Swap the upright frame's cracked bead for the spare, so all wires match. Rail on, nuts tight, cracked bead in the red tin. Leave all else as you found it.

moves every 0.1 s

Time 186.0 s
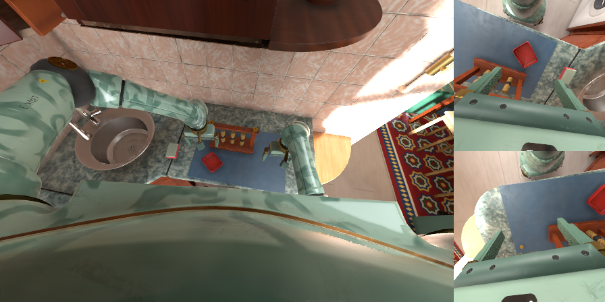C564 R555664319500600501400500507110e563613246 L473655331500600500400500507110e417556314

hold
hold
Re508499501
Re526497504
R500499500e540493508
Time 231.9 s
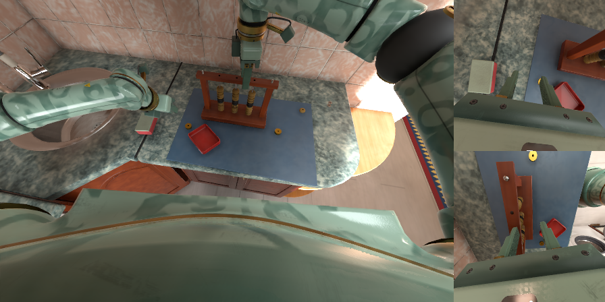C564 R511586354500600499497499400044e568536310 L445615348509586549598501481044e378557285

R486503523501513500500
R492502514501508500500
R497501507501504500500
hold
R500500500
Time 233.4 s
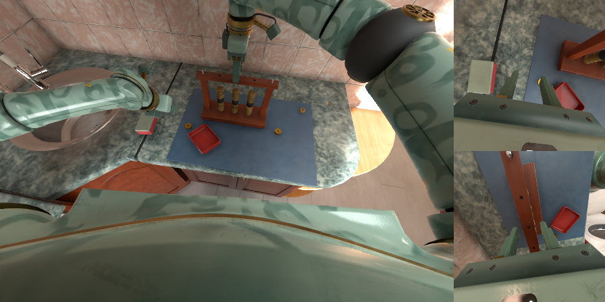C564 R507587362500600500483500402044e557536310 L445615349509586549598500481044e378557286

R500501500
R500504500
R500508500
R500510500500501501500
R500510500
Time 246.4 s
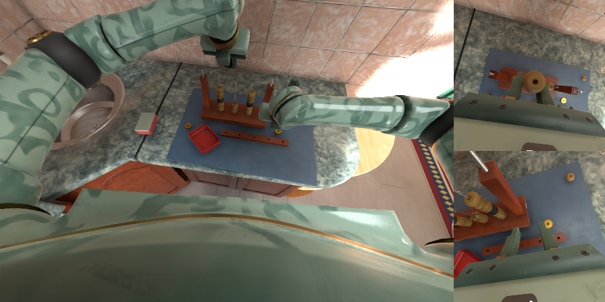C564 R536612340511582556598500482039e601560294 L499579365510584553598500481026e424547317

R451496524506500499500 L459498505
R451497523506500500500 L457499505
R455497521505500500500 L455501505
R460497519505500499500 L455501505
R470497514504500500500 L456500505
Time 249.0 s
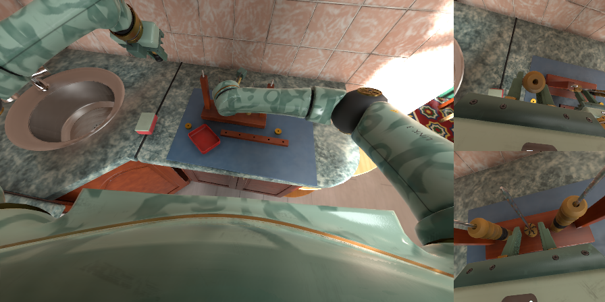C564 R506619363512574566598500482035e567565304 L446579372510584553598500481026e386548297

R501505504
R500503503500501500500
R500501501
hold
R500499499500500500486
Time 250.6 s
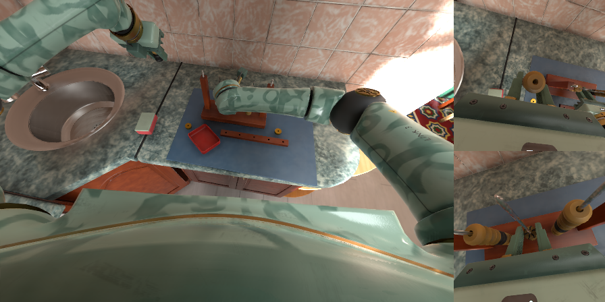C564 R507619364512574566598500481025e567565304 L446579372510584553598500481026e386548297

R500482499
R500476499
R500472500
R500471500
R500470500
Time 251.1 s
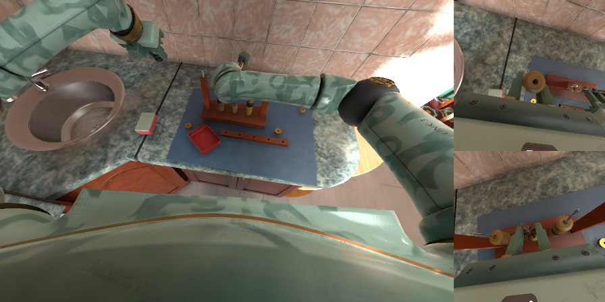C564 R507606364512574566598501481025e569559306 L446579372510584553598500481026e386548297

R500470500
R500470500
R500470500
R500470499
R500471499
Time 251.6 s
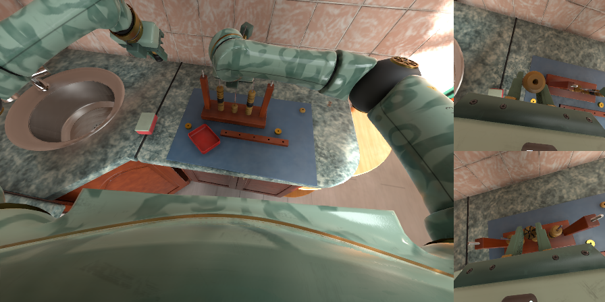C564 R507591364512574566598500481025e570551308 L446579372510584553598500481026e386548297

R499473499
R496480496499500500500
R492491491498500500500
R486506485496500501500
R481519480495500501500
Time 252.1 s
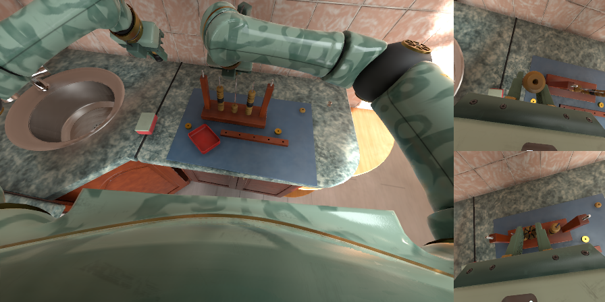C564 R503583360512577563598500481025e567547309 L446579372510584553598500481026e386548297

R477530475494500501500
R475537472493500501500
R473539471493500501500
R473539471493499502500
R473539471493499502500
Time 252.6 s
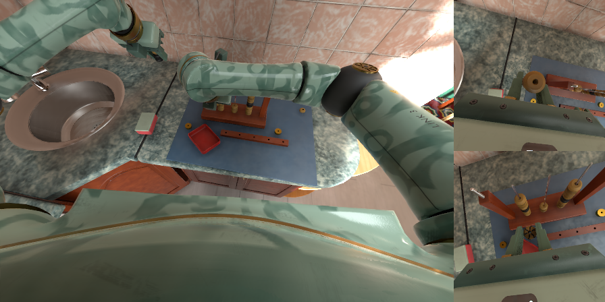C564 R491601347511583555598500481025e556556308 L446579372510584553598500481026e386548297

R474539471493500502500
R476535474494500501500
R479530477495500501500
R485522483496500501500
R491514489497500501500
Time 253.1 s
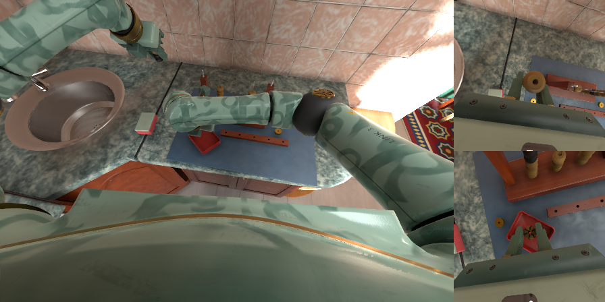C564 R477621333509589544598500481025e544566303 L446579372510584553598500481026e386548297

R496507494
hold
hold
R500499500
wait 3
R500503500
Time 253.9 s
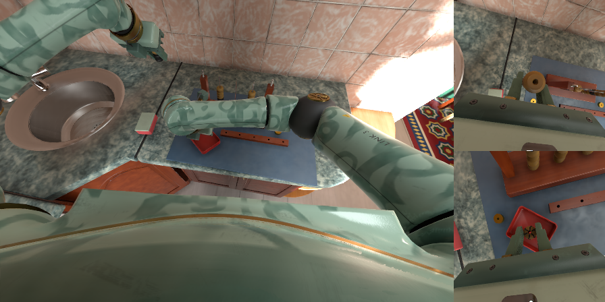C564 R476623332508590543598500481025e543567302 L446579372510584553598500481026e386548297

R499509501
R498517502
R498522502
R499522500
R500519500
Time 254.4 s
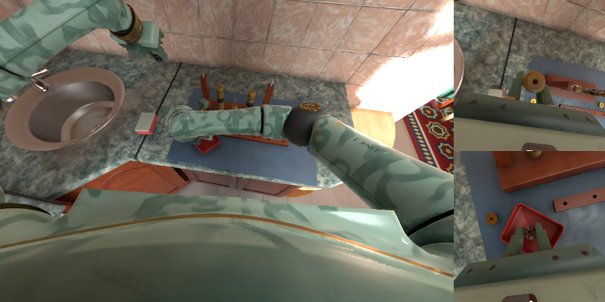C564 R475633333508590543598500481025e542571300 L446579372510584553598500481026e386548297

R500514499
R500508499500500500510
R500503500500500500509
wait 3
R500500499
hold
hold
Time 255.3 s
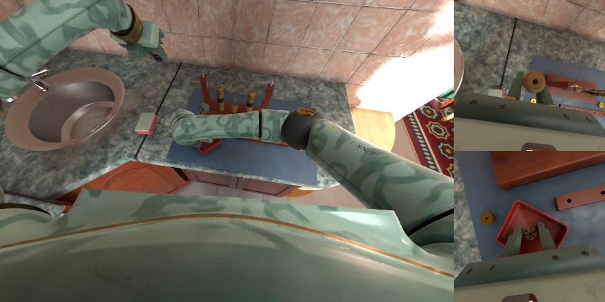C564 R475636333508590543598500481034e541573299 L446579372510584553598500481026e386548297

hold
R500496500
R501491500
R504485500
R508481500501500500510
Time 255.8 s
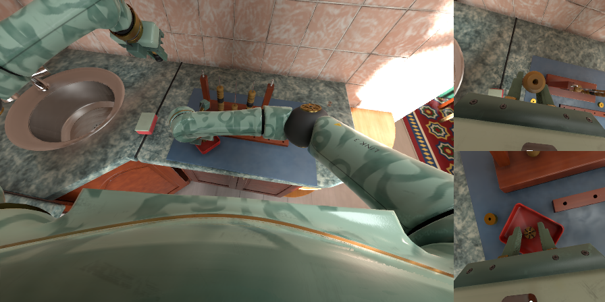C564 R476632333508590543598500481035e542571300 L446579372510584553598500481026e386548297

R517481502502500500500
R528484503
R539490504502500499500
R548496506503500499500
R553499506504500499500
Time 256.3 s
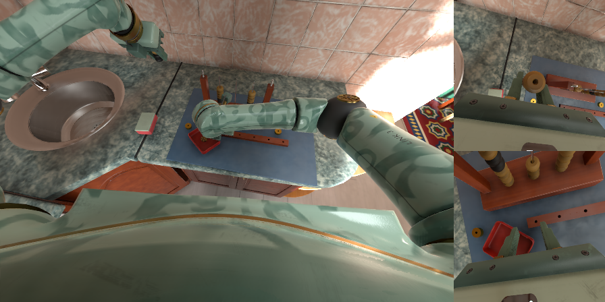C564 R493626335508588547598501482044e560568303 L446579372510584553598500481026e386548297

R554499506504500499500
R554499506504500499500
R554500507504500498500
R554501509503500498500
R553500512503500499500
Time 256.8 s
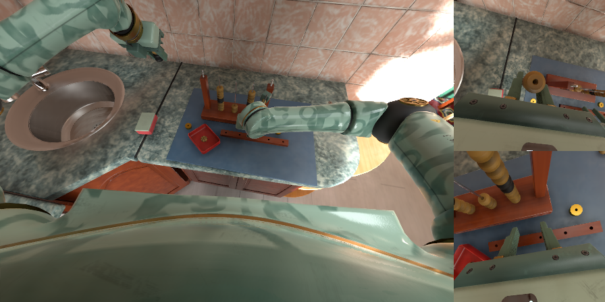C564 R525626340510584554598500482044e588566298 L446579372510584553598500481026e386548297

R552499515504501499500
R551499518504501499500
R550500520504500499500
R550499522504500499500
R550499522504500499500
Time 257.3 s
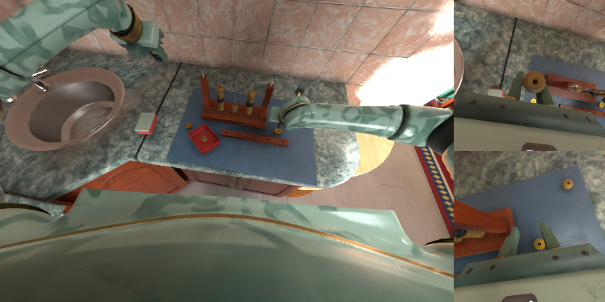C564 R553626351511580559598500482044e608561288 L446579372510584553598500481026e386548297

R550499523504500500500e524487483
R549499522504500500500
R548499521504500499500
R543499519503500499500
R536499516503500499500
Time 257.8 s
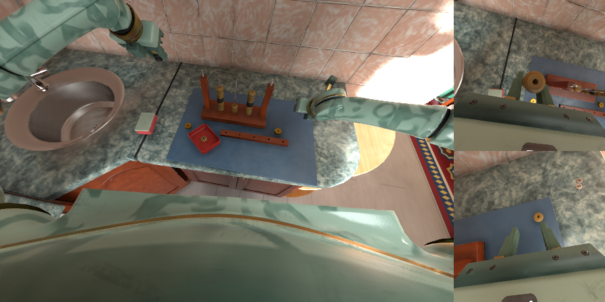C564 R579625362512576564598500482044e618555279 L446579372510584553598500481026e386548297

R526499511
R516499506501500500500
R507499502
hold
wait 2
R500500500
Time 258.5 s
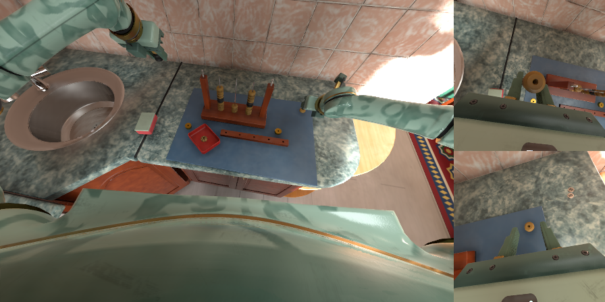C564 R585625365512575566598500482044e620554277 L446579372510584553598500481026e386548297

hold
hold
hold
R500502502501500500494
R500506505
R500512509
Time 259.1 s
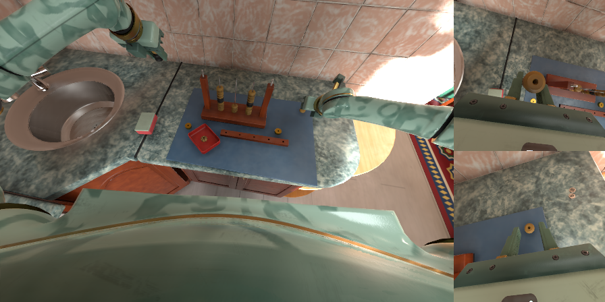C564 R585627367512574566598500482038e619555278 L446579372510584553598500481026e386548297

R499516512
R500517511
R500515507
R500512503
R500508501
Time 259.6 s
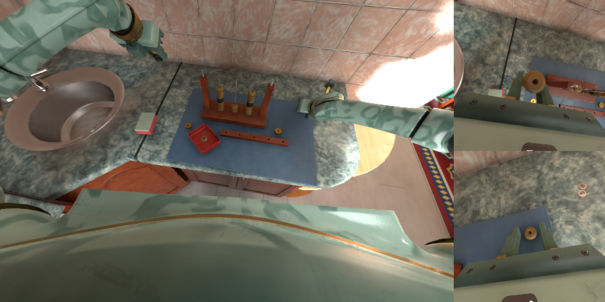C564 R585635371512574566598500482038e614560282 L446579372510584553598500481026e386548297

hold
R500501499
hold
R500500499500500500483
R500499500
hold
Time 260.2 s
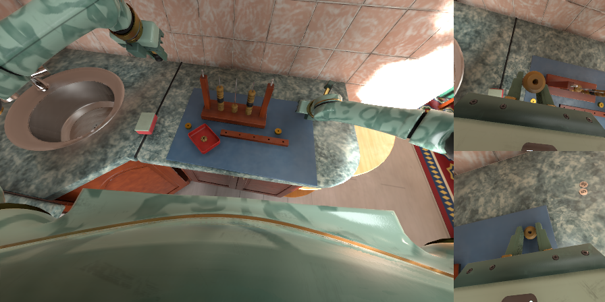C564 R585636371512574566598500482025e614561282 L446579372510584553598500481026e386548297

hold
hold
R500499499500500500494
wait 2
R500497500
R499493500
R497487500
R494480500
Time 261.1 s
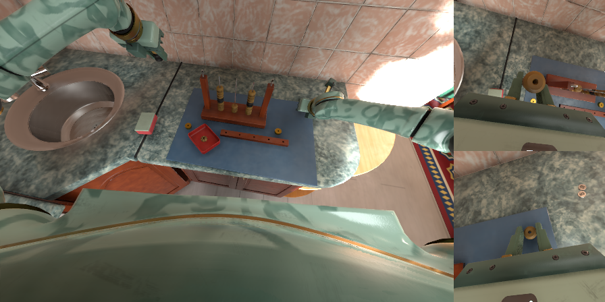C564 R584633371512574566598500482025e615559282 L446579372510584553598500481026e386548297

R487473500
R481468500
R475465500
R470464500e493484512
R467464501
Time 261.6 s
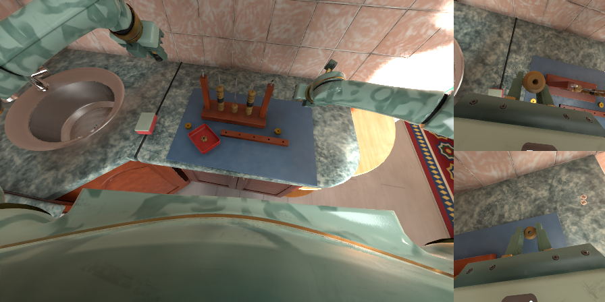C564 R573616371512574566598500482025e614552285 L446579372510584553598500481026e386548297

R466464501
R466464500499500500500
R466463500
R466463500
R465466500
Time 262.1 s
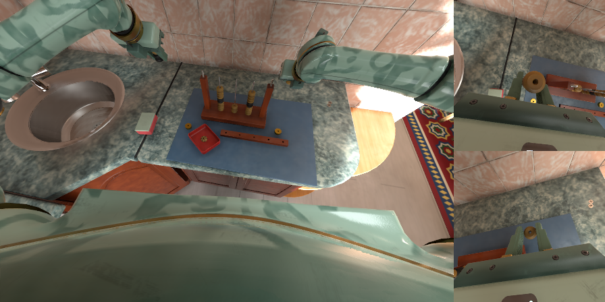C564 R556598371512574566598500482025e606544294 L446580372510584553598500481026e386548297

R463470499
R461475497
R458482495
R455489493
R453493491
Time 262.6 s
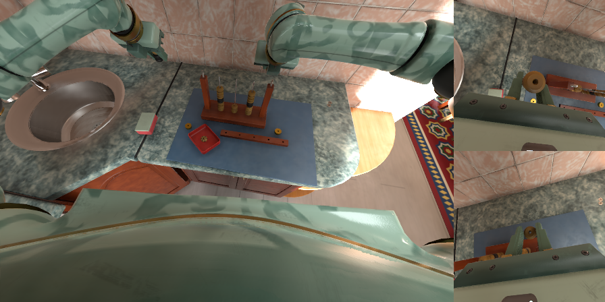C564 R532584370512574566598500482025e591538303 L446580372510584553598500481026e386548297

R453497490
R456499490
R461500492
R470501493
R479502495
